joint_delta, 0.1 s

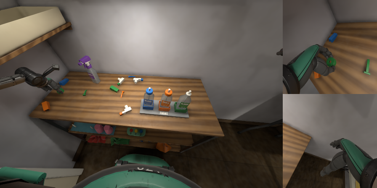R joints 68 88 -40 97 80 -77 18, 489 -498 351, 0 0 -100, 99 -17 0, 96, tips 15 -12 123, 21 106 124, 4 106 125, -13 107 122, -28 104 102. L joints 81 86 -97 87 56 -49 76, 472 593 80, 4 -10 -99, -57 -82 5, 28, tips 15 -24 124, 25 -67 126, 7 -68 125, -10 -42 56, -22 -42 51. Torso joints 259. Base. Camera 126 9 546, 62 8 -78, 11 -99 -1

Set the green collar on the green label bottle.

Rt500500500 L496540521638482466548485t502478493i497512497m500510497r499500501l501501501 B500500500
